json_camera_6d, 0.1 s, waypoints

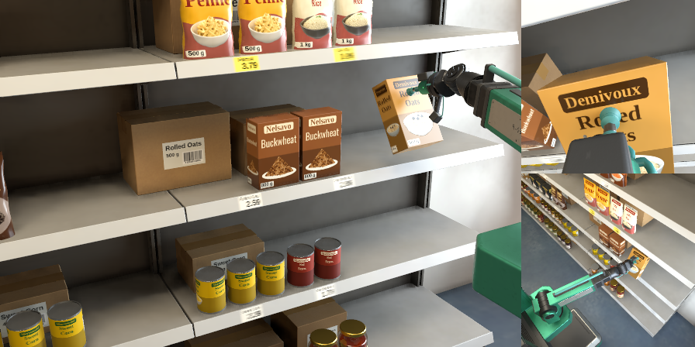R 436 -242 1689, -47 2 88, 86 -19 46, 0. Camera 577, -2 -94 -34
{"arm": {"position": [0.436, -0.242, 1.689], "rotation": [-0.180, -0.981, -0.072, 0.864, -0.192, 0.464], "gripper": 0.000}}

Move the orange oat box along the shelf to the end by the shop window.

{"arm": {"position": [0.462, -0.250, 1.737], "rotation": [-0.113, -0.977, -0.183, 0.878, -0.184, 0.441], "gripper": 0.000}}
